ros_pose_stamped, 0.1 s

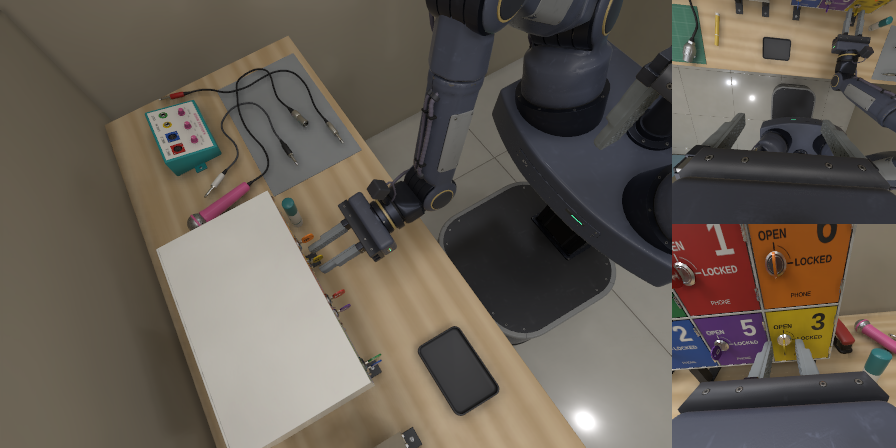R 620 -92 921, 98 0 -21, 0 -100 -1, 32. L 366 128 1269, 0 0 -100, 0 -100 0, 110. Camera 637 148 1563, -10 -40 -91, -87 47 -11
right_pose: {position: {x: 0.6198, y: -0.0919, z: 0.9214}, orientation: {x: -0.777, y: 0.000, z: -0.629, w: 0.003}}
right_gripper: {position: 0.0317}
left_pose: {position: {x: 0.3659, y: 0.1282, z: 1.2691}, orientation: {x: -1.000, y: 0.000, z: 0.001, w: 0.000}}
left_gripper: {position: 0.1100}

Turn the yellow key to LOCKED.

right_pose: {position: {x: 0.6217, y: -0.0921, z: 0.9206}, orientation: {x: -0.777, y: 0.000, z: -0.629, w: 0.003}}
left_pose: {position: {x: 0.3661, y: 0.1283, z: 1.2690}, orientation: {x: -1.000, y: 0.000, z: 0.000, w: 0.000}}
